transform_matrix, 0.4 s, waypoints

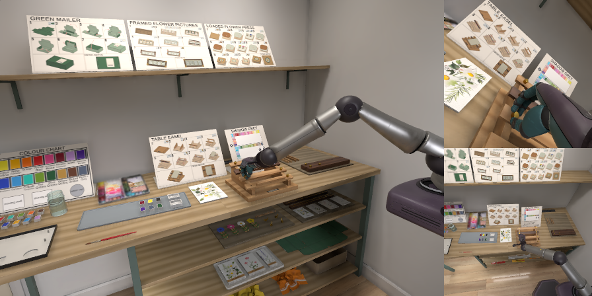R 664 440 100, 38 -1 -93, 93 1 38, 7, tips 14 35 124, 23 57 124, 7 57 125, -10 43 57, -22 42 51. Base. Camera -350 997 580, 88 -38 -27, -40 -91 -4
matrix: -0.004 0.927 0.376 0.664 1.000 0.010 -0.012 0.440 -0.015 0.376 -0.926 0.100; gripper: 0.007; thumb: 0.014 0.035 0.124; index: 0.023 0.057 0.124; middle: 0.007 0.057 0.125; ring: -0.010 0.043 0.057; little: -0.022 0.042 0.051
base: 0.000 0.000 0.000

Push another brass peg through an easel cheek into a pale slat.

matrix: -0.004 0.926 0.376 0.664 1.000 0.010 -0.013 0.440 -0.016 0.376 -0.926 0.098; gripper: 0.000; thumb: 0.015 0.043 0.122; index: 0.022 0.055 0.123; middle: 0.006 0.052 0.123; ring: -0.011 0.042 0.056
